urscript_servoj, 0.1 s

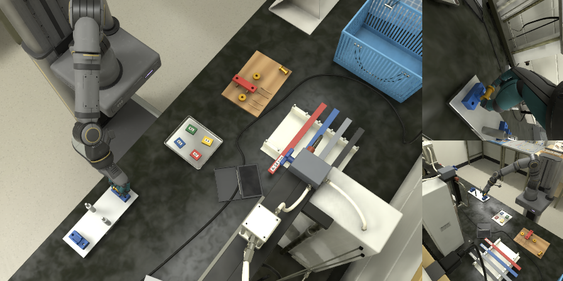R joints -10 17 -57 114 65 28 -100, 432 -288 23, 2 -34 -94, 100 0 2, 17, tips 13 19 104, 13 58 105, 5 38 53. Torso joints 519. Base. Camera 846 -369 1222, -23 29 -93, 79 62 0
servoj([-0.1717, 0.2894, -0.9992, 1.9982, 1.1378, 0.4939, -1.7399])
rq_move(201)
set_thumb([0.013, 0.019, 0.104])
set_index([0.013, 0.058, 0.105])
set_middle([0.005, 0.038, 0.053])
set_torso([0.519])
set_base([0.000, 0.000, 0.0000])

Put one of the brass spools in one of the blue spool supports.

servoj([-0.1309, 0.3006, -0.9607, 2.0112, 1.2104, 0.4865, -1.8139])
rq_move(249)
set_thumb([0.014, 0.028, 0.102])
set_index([0.014, 0.049, 0.103])
set_middle([0.005, 0.038, 0.054])
